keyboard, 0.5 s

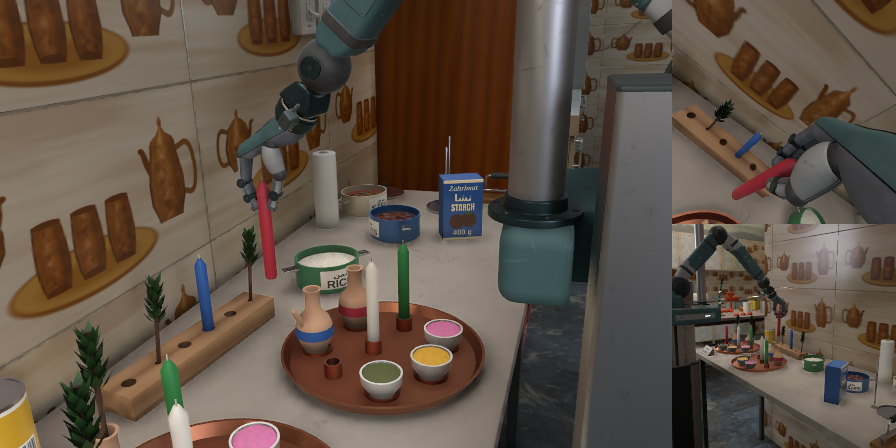R -126 256 888, -1 100 0, -86 -1 50, 12, tips 16 33 124, 24 60 125, 7 59 125. Base. Camera 529, -2 32 95, 100 5 0

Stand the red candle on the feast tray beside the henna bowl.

> d77 f19 s65 q2 x11
